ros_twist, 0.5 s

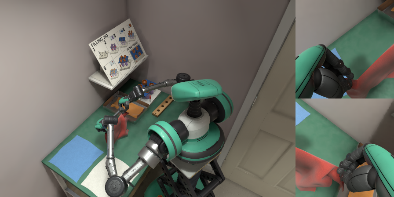R 470 172 182, -9 6 -99, 91 41 -5, 0, tips 16 49 120, 24 53 125, 5 53 124, -10 43 56, -22 42 51. L 404 345 185, -3 -12 -99, -96 -27 6, 0, tips 14 -33 123, 23 -44 124, 4 -43 120, -10 -43 56, -22 -42 51. Base. Camera -396 659 1273, 56 -44 -70, -61 -79 1

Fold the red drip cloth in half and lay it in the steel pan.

right_twist: {linear: {x: 0.086, y: 0.033, z: -0.071}, angular: {x: 0.15, y: -0.32, z: 0.02}}
right_gripper: {position: 0.000}
right_thumb: {thumb_x: 0.000, thumb_y: 0.000, thumb_z: 0.000}
right_index: {index_x: 0.000, index_y: 0.000, index_z: 0.000}
right_middle: {middle_x: 0.000, middle_y: 0.000, middle_z: 0.000}
right_ring: {ring_x: 0.000, ring_y: 0.000, ring_z: 0.000}
right_little: {little_x: 0.000, little_y: 0.000, little_z: 0.000}
left_twist: {linear: {x: 0.087, y: 0.032, z: -0.069}, angular: {x: 0.08, y: -0.34, z: -0.02}}
left_gripper: {position: 0.000}
left_thumb: {thumb_x: 0.000, thumb_y: 0.000, thumb_z: 0.000}
left_index: {index_x: 0.000, index_y: 0.000, index_z: 0.000}
left_middle: {middle_x: 0.000, middle_y: 0.000, middle_z: 0.000}
left_ring: {ring_x: 0.000, ring_y: 0.000, ring_z: 0.000}
left_little: {little_x: 0.000, little_y: 0.000, little_z: 0.000}
cmd_vel: {linear: {x: 0.000, y: 0.000}, angular: {z: 0.000}}
